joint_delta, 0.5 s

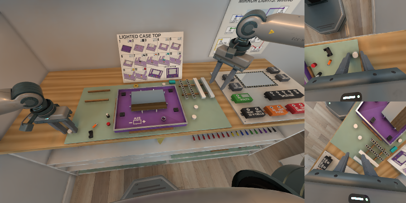R joints 114 66 -111 115 -81 87 -72, 518 -397 172, 0 0 -100, 87 48 0, 50. L joints 86 67 -101 127 80 -79 58, 455 350 23, 0 0 -100, 5 100 0, 40. Torso joints 655. Base. Camera 130 -12 575, 63 -10 -77, -15 -99 0

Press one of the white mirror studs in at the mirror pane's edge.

L520505514506526478497460 B500500500
